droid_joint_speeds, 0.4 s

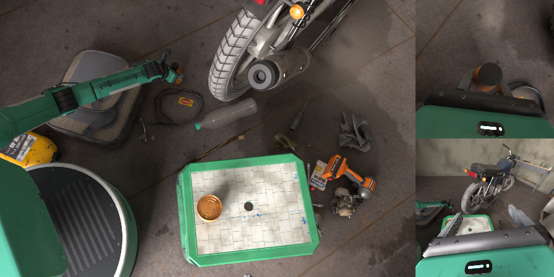R joints 65 60 -4 100 -76 81 -33, 556 -396 831, 65 72 -25, 75 -55 38, 110. L joints 32 28 -26 55 20 -44 29, 756 463 70, 59 18 -79, 30 -95 1, 50. Torso joints 58. Camera 485 -270 1362, 17 27 -95, 86 -51 1

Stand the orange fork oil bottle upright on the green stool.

[0.00, 0.00, 0.00, 0.00, 0.00, 0.00, 0.00, 0.00, -0.12, 0.16, 0.03, 0.46, 0.16, -0.21, -0.08, 0.61, 0.000]
